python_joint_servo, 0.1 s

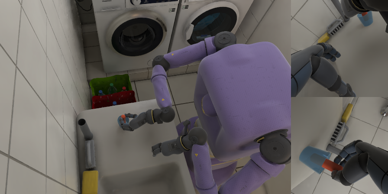R joints 78 10 -82 99 -5 -96 8, 610 -47 89, 62 -69 -37, 74 67 -1, 15, tips 17 25 105, 26 55 106, 7 55 106. L joints 58 28 -49 134 30 -116 64, 460 129 73, -1 -1 -100, -100 0 1, 83, tips 17 11 104, 26 -92 107, 7 -92 107. Torso joints 246. Camera 658 361 1020, -16 -47 -87, -98 21 6
right.servo_j([1.364, 0.180, -1.435, 1.724, -0.080, -1.678, 0.147])
right.gripper.move(0.015)
right.move_thumb(0.017, 0.025, 0.105)
right.move_index(0.026, 0.055, 0.106)
right.move_middle(0.007, 0.055, 0.106)
left.servo_j([1.015, 0.484, -0.849, 2.335, 0.517, -2.027, 1.116])
left.gripper.move(0.083)
left.move_thumb(0.017, 0.011, 0.104)
left.move_index(0.026, -0.092, 0.107)
left.move_middle(0.007, -0.092, 0.107)
torso.move(0.246)

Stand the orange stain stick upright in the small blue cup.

right.servo_j([1.347, 0.181, -1.446, 1.714, -0.097, -1.665, 0.161])
right.gripper.move(0.000)
right.move_thumb(0.018, 0.036, 0.102)
right.move_index(0.026, 0.047, 0.103)
right.move_middle(0.007, 0.051, 0.105)
